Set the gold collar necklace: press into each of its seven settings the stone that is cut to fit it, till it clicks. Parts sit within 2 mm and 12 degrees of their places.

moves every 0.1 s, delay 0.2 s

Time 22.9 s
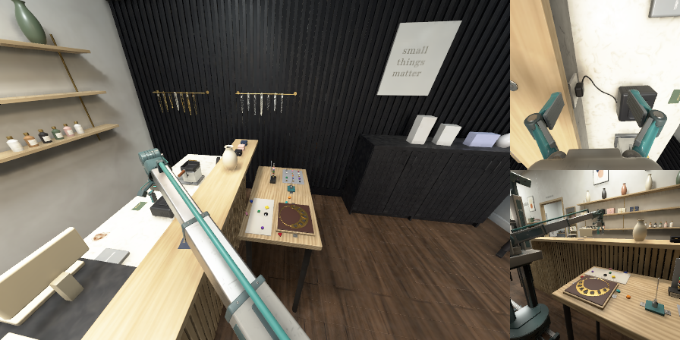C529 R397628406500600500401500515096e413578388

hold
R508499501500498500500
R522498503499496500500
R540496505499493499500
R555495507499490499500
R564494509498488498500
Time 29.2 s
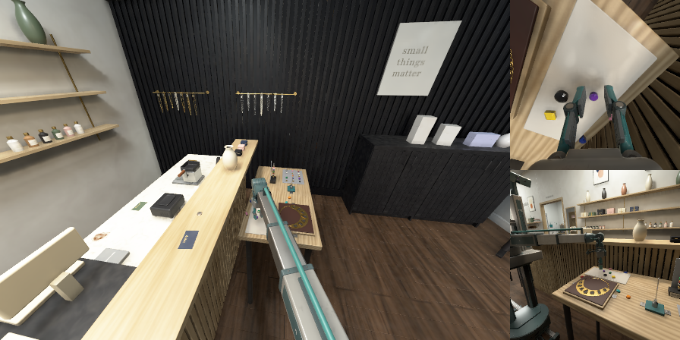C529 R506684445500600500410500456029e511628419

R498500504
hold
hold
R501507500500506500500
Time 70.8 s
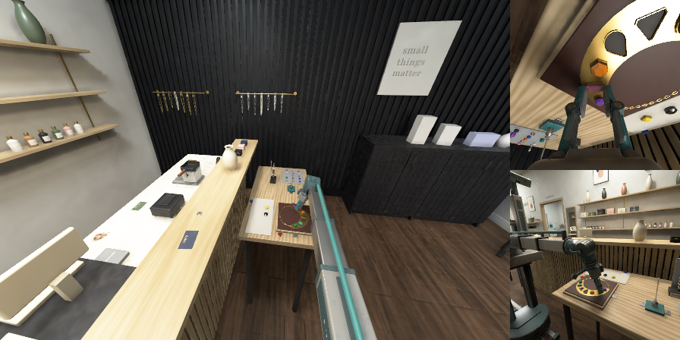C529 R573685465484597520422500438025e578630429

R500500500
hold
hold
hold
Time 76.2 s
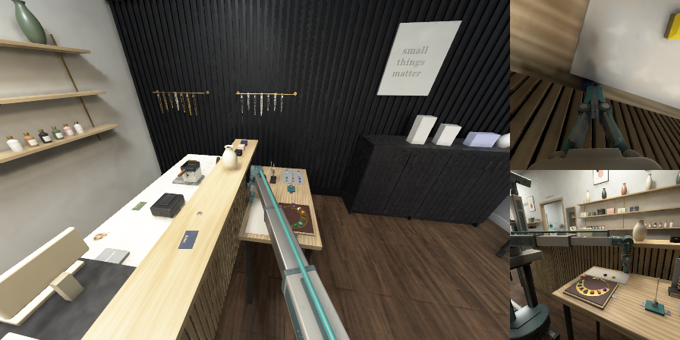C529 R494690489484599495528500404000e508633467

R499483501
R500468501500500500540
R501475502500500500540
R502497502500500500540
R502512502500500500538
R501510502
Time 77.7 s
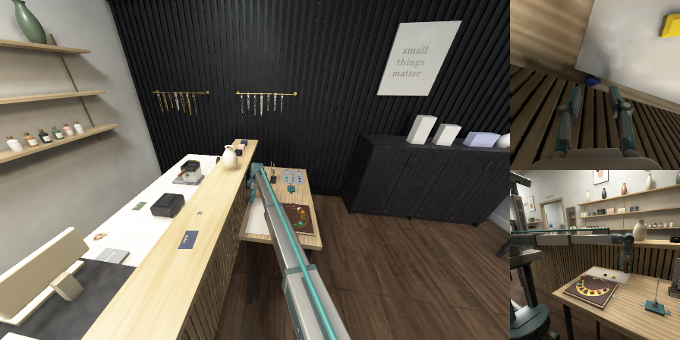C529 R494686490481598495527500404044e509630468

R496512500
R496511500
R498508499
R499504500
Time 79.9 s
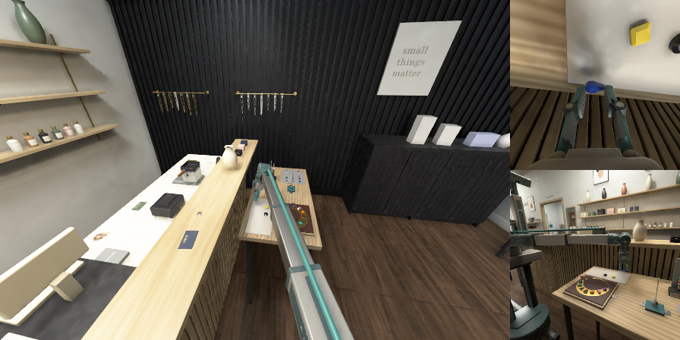C529 R504683485477597498502498400030e518628464

R559494470499540495500
R558495470500540496500
R558496470501540497500
R558497470502540497500
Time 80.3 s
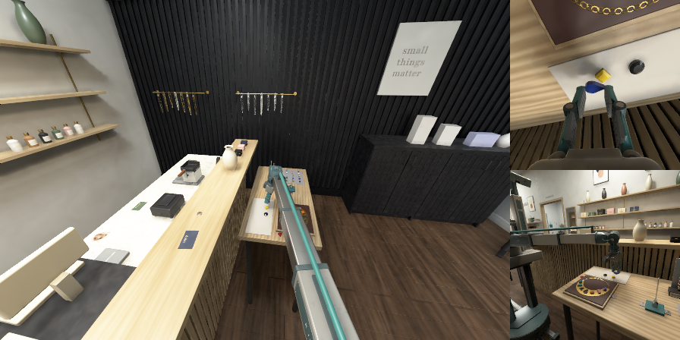C529 R524680475485599505457498410030e533625449

R559497470502540498500
R559498470503540499500
R559498470504540500500
R559499470504541500500
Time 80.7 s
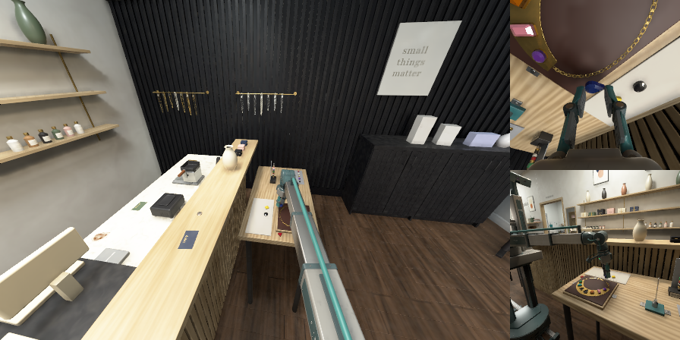C529 R545679465492599513420501440030e547624435

R558500470505540501500
R557502471506539502500
R548503475506534502500
R537503481505527502500
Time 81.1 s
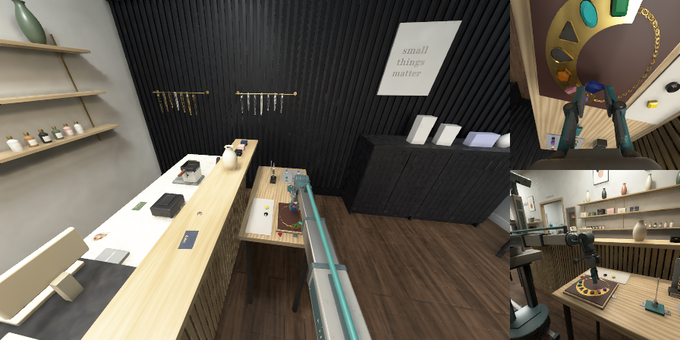C529 R565679455499598521401503484030e562624420

R522503489503517501500
R510502495
hold
hold
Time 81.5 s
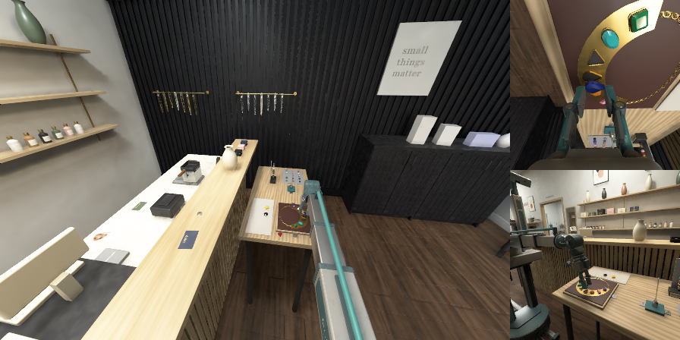C529 R577680449504597526401500514030e571625410

hold
R500505500
R500511500500501500500
R501514500
R501512500
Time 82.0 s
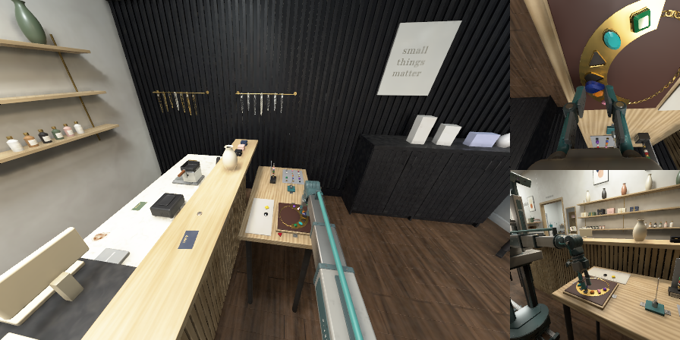C529 R577681449504597526401500515030e572626409

R500509500
R500507500
R502510501
hold
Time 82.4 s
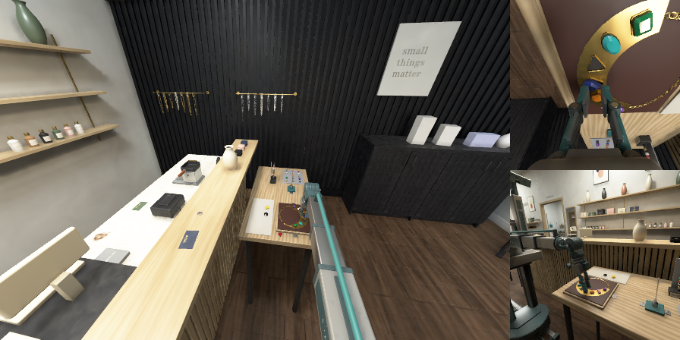C528 R577683449505597526401500516002e572629410

hold
R502507502
R501501501
hold
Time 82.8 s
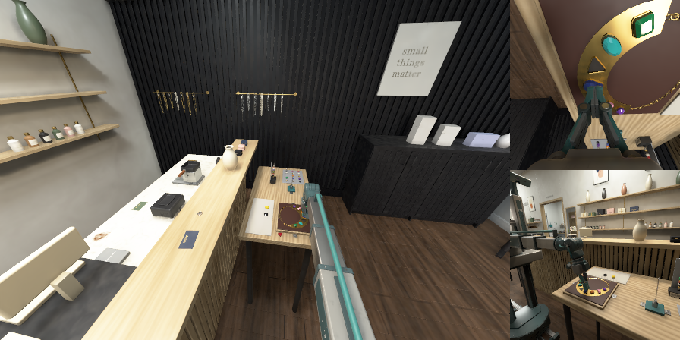C529 R577684449504597526401500516000e571629410

hold
hold
hold
R500498501
R500495501
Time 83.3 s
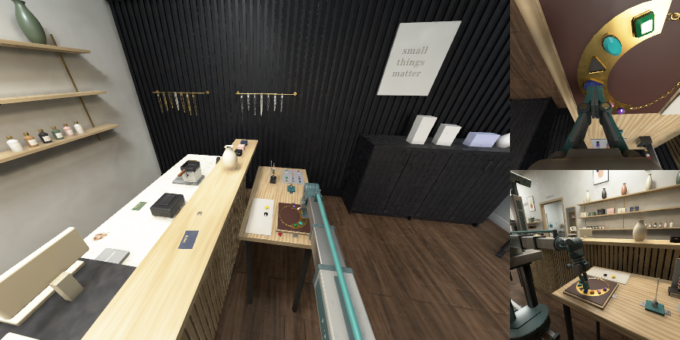C529 R577684449504597525401500516000e571629409

R500494501
hold
hold
hold
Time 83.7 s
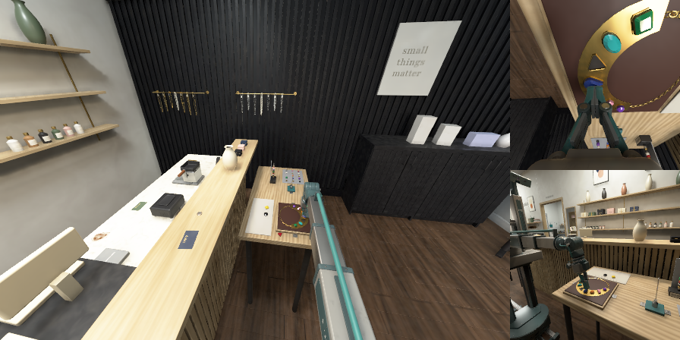C529 R577683449504597526401500516000e571628409

R501501499493500501500
R502502498486500503500
R504503498480500504500
R504503498479500504500
R502503499485500503500
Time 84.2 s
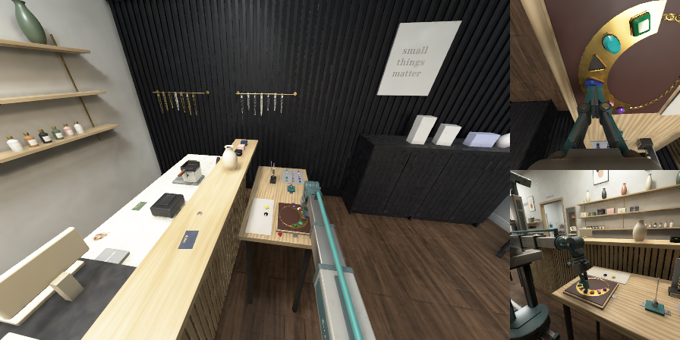C529 R577683448503598519401500516000e572627413

R501503500492500501500
R500504500
R500504499
hold
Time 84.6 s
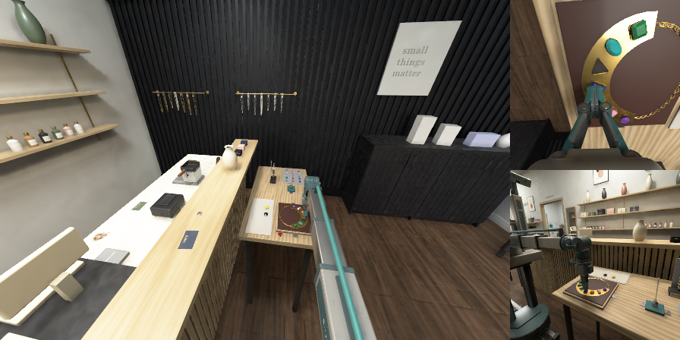C529 R578684448500600500401500516000e575627423

R500502500
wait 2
R500506500
R500510500
R500513500
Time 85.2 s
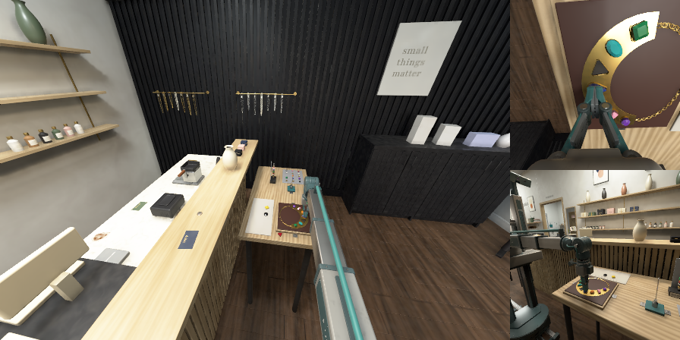C529 R578685448500600500401500516000e575628423

R500515500
hold
R500516500
hold
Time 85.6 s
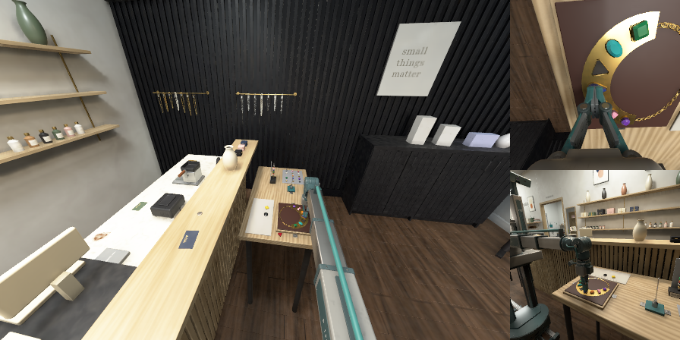C528 R579685449500600501401500516000e575628424

hold
R500508500
R500501500
R500500500
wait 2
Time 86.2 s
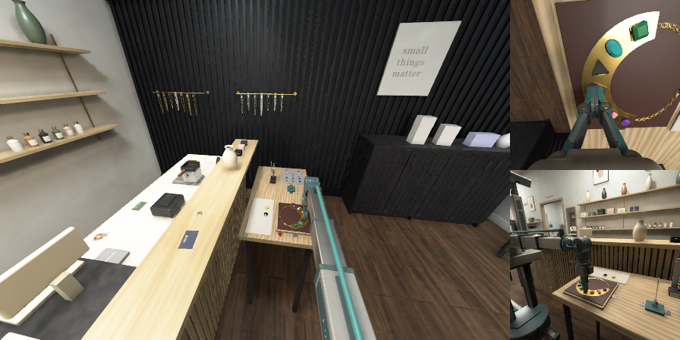C529 R578684448500600500401500516000e575628423

hold
R500488500
R498478499500500500533
R486477491500502500500
R472486481500504500500
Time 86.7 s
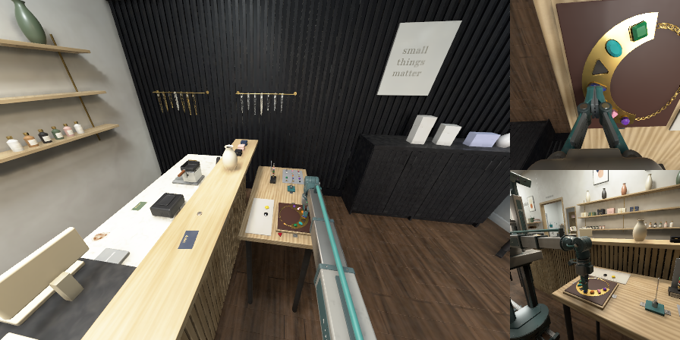C529 R578683448500600500401500516000e575627423

R460495472500507500500
R454499467500509500500
R452501466500511500500
R452502466500511500500
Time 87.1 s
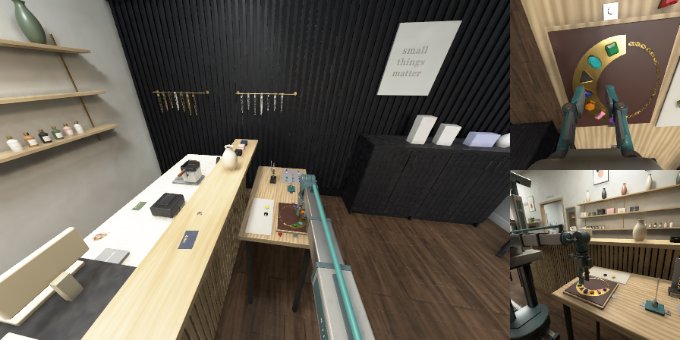C529 R569678441500600500402500521033e568622418

R452504466500511500500
R452506466500511501500
R453511466500511501500
R455514468500510501500
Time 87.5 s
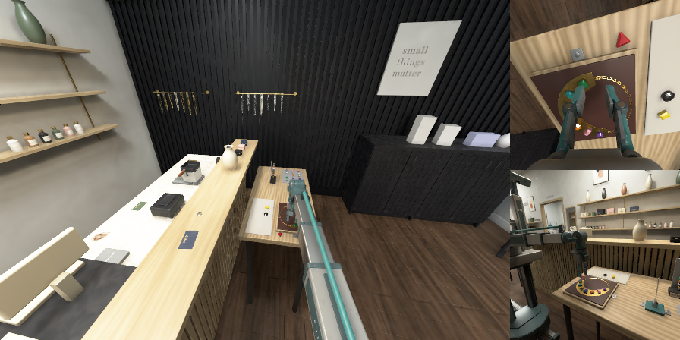C529 R553679429501600500406501534033e553623406

R462517474500509500500
R472516481499507500500
R485512489
hold
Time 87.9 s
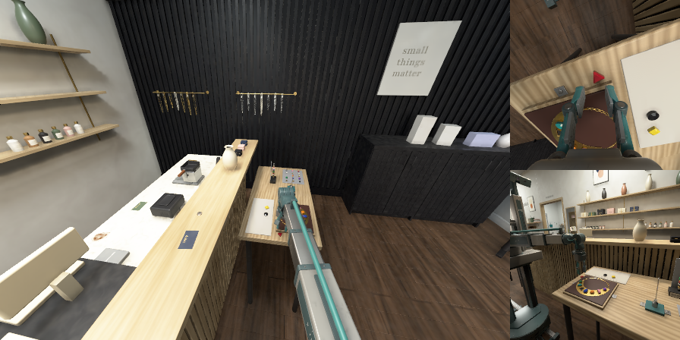C529 R538683419500600500411500545033e540626395

hold
hold
R500507500
R501514499
R501517499
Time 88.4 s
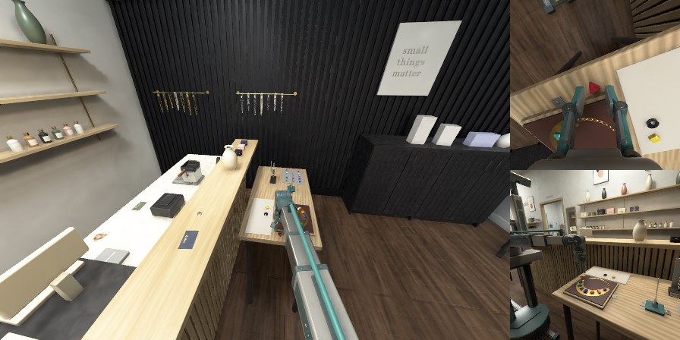C529 R535686417500600500412500547033e537629392

R501515500
R500509500
hold
hold
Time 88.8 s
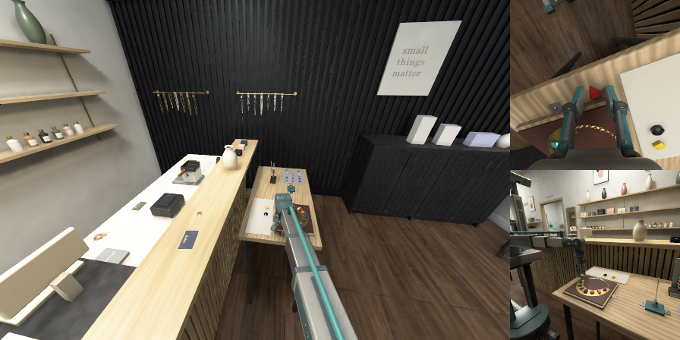C529 R535690417500600499412500547033e537633392

hold
R500500500501501500467
hold
R500500500500500500500
hold
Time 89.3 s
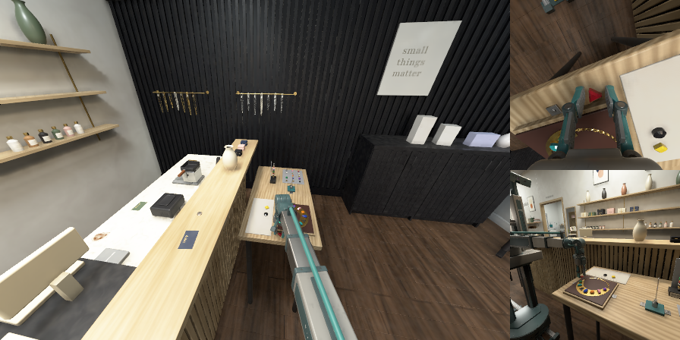C529 R535691417500600500412500547033e537634392

hold
hold
hold
hold
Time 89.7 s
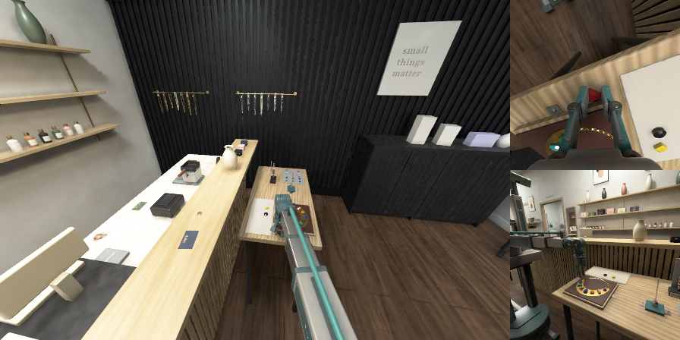C529 R535691417500600500412500547021e537634392

R500489500
R500479500
R500470500
R502470501500501500500
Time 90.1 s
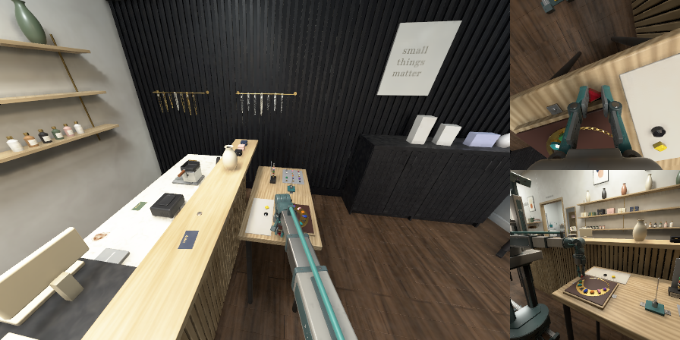C529 R535690417500600500412500547020e537633392

R514478508500502500500
R529486516
R542494524500502500500
R548497527500502500500
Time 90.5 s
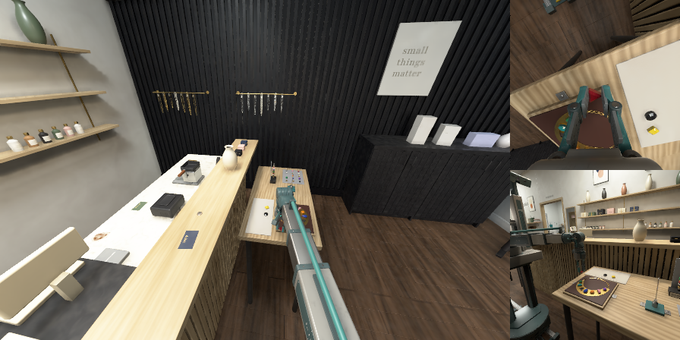C529 R538680418500600500412500548020e538625393

R550498528
R551498528500502500500
R551500529
R549501528500502499500
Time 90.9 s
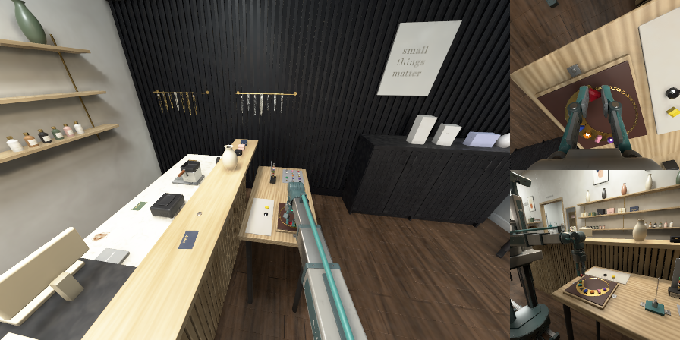C529 R554679427500600500413500550020e551623401

R542503524
R533504518
R519504510500501500500
hold
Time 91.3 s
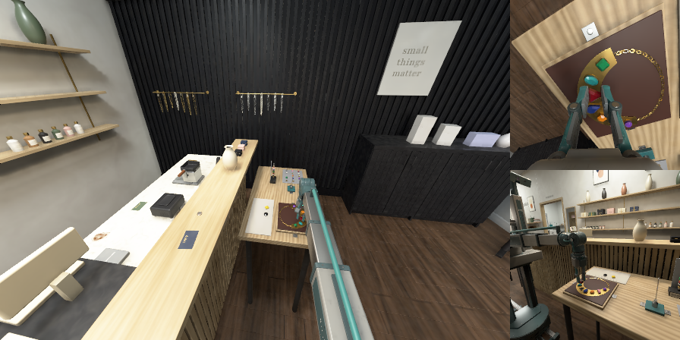C529 R570680436500600499414500552020e566623411

hold
R500500500
hold
R500501500
R500505500
R500510500
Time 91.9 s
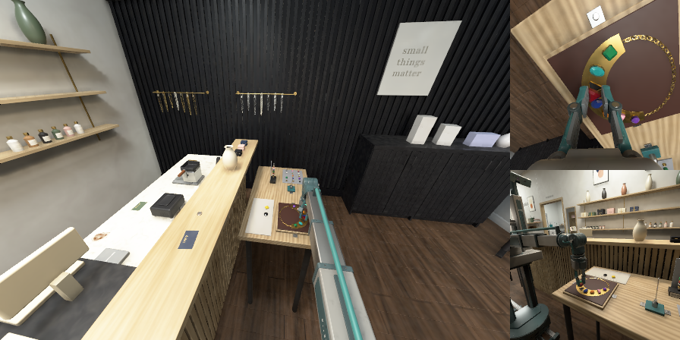C529 R573680438500600499415500552020e570624414

R500513500
R500512500
R500509500
R500507500
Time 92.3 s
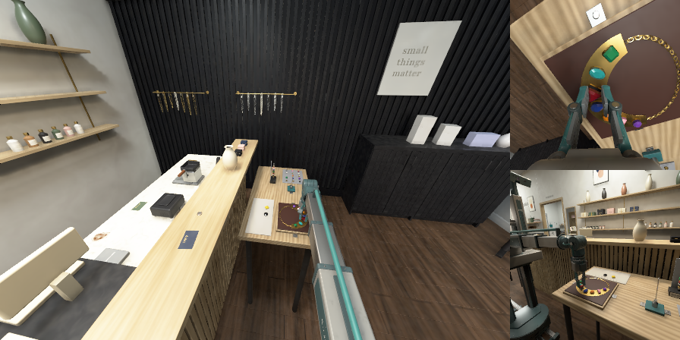C529 R573684438500600499415500552020e570627414

hold
hold
R500502500
hold
hold
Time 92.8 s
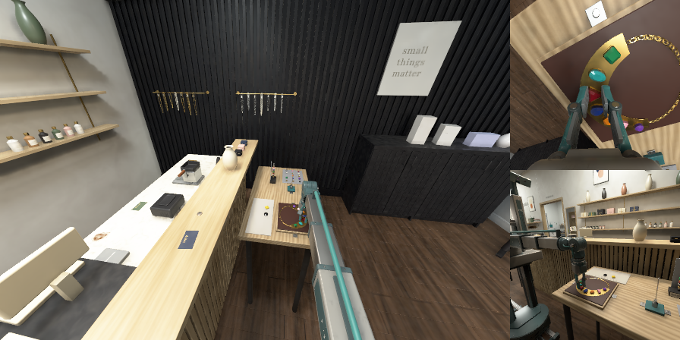C529 R573686438500600500415500552020e570629414

R500505500
R500507500
R500509500
R500510500
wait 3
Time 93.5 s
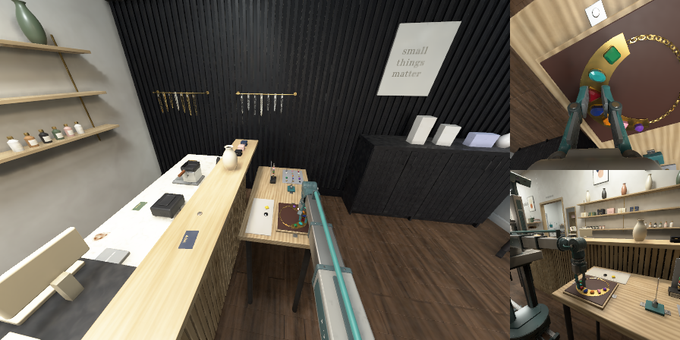C529 R573686439500600500415500552020e570629414

R500503500
R500499500
R500497500
hold
hold
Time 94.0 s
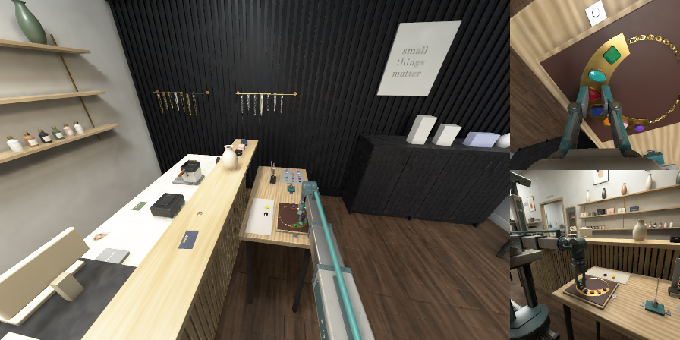C529 R573686438500600500415500552020e570629414

hold
hold
R500497500500500500510
R500497500500500500509
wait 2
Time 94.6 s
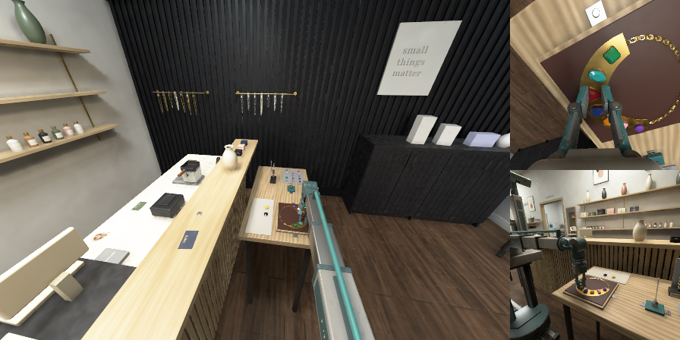C529 R573686438500600500415500552021e570629413

hold
hold
hold
hold
R500489500
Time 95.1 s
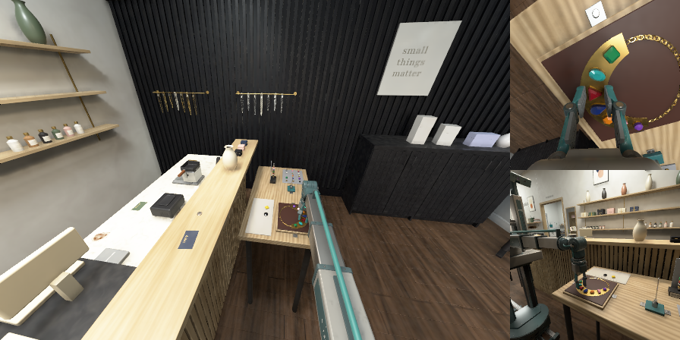C529 R573685438500600500415500552029e570628414

R500476499500500500510
R504463497
R510457493
R518454489
R525453485
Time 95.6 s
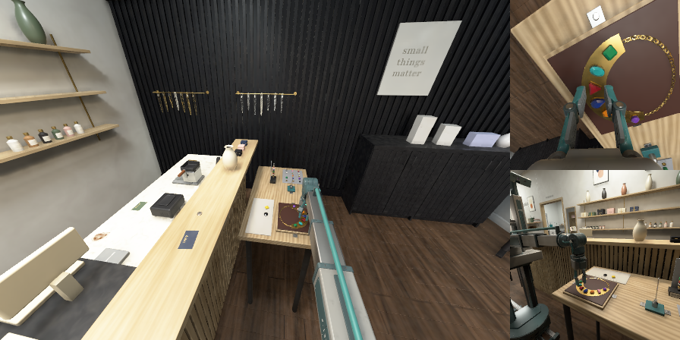C529 R574679438500600500415500552031e570623414

R532458480
R537466477
R536478477
R530488481
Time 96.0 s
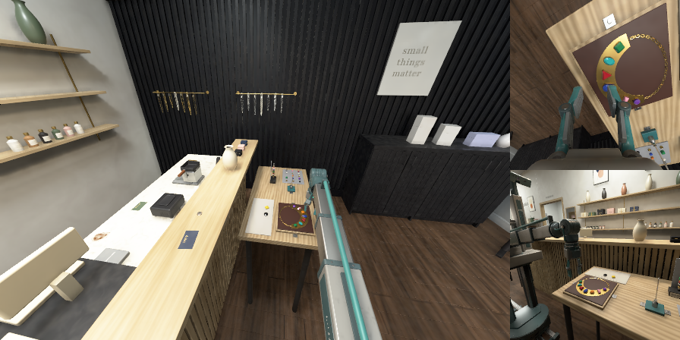C529 R581663434500600500415500552039e577609409

R518495488
R508499495
hold
hold
